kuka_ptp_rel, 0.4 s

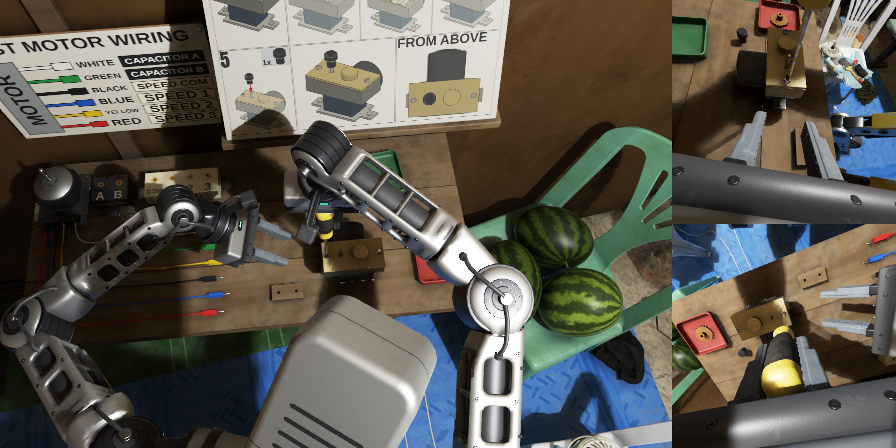R joints 107 -1 -82 63 -77 105 -124, 456 53 1011, -1 -1 -100, -19 98 -1, 29. L joints 55 56 -51 108 -75 67 -42, 441 131 888, 10 -73 -68, -99 -13 0, 40. Torso joints 302. Base. Camera 77 -43 1860, 40 8 -91, 20 -98 0

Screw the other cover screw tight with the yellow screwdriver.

R: PTP_REL {A1 2.48, A2 1.05, A3 -4.02, A4 0.79, A5 4.24, A6 -3.07, A7 50.60}
R: GRIP(18.8)
L: PTP_REL {A1 0.06, A2 0.01, A3 0.02, A4 0.02, A5 0.03, A6 0.04, A7 0.05}
